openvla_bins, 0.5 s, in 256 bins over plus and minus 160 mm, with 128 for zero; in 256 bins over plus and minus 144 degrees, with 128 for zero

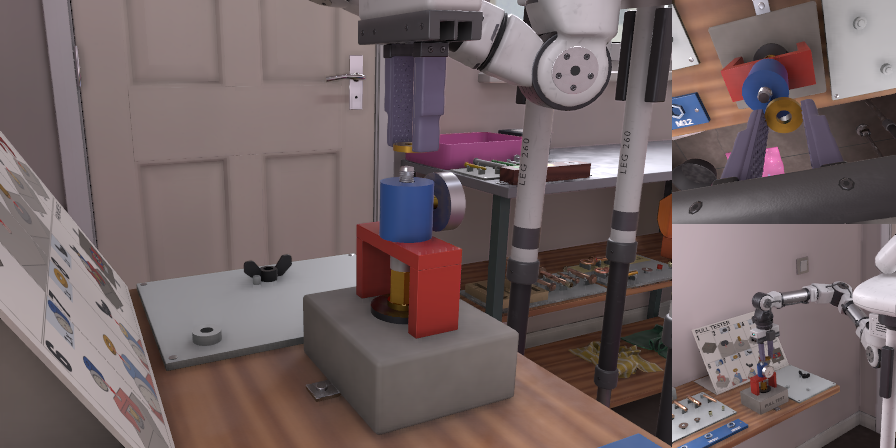R 64 -75 496, 1 97 26, -42 -23 88, 30. Camera 256, 0 -97 -25

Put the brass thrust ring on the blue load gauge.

124 137 116 128 128 128 59
